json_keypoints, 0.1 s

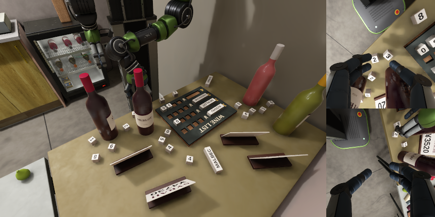R 110 -222 1045, 33 -1 -95, 95 0 33, 37, tips 0 -28 146, 12 26 146, -12 26 146. L 262 -108 918, 1 -6 -100, 61 79 -4, 37, tips 0 27 145, 12 -26 146, -12 -27 146. Base. Camera 794 -213 1389, -64 28 -72, 40 92 -1
{"right": {"points": [71.3, -221.5, 1158.9, 83.6, -222.3, 1036.3, 137.1, -222.2, 1054.7], "thumb": [0.0, -27.6, 145.8], "index": [11.5, 26.1, 146.5], "middle": [-11.5, 26.1, 146.5]}, "left": {"points": [260.9, -101.1, 1037.7, 279.4, -85.6, 916.8, 245.0, -130.6, 919.1], "thumb": [0.0, 27.4, 145.0], "index": [11.5, -26.4, 146.3], "middle": [-11.5, -26.5, 146.2]}, "base": [0.0, 0.0, 0.000]}

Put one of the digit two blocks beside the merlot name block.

{"right": {"points": [71.4, -221.6, 1158.8, 83.3, -222.4, 1036.0, 137.7, -222.3, 1054.7], "thumb": [0.0, -27.9, 145.9], "index": [11.5, 26.9, 147.0], "middle": [-11.5, 26.9, 147.0]}, "left": {"points": [267.6, -165.8, 1028.0, 281.3, -156.0, 905.8, 246.0, -200.6, 911.6], "thumb": [0.0, 28.0, 144.9], "index": [11.5, -26.3, 146.2], "middle": [-11.5, -27.3, 146.1]}, "base": [0.1, 0.0, 0.000]}
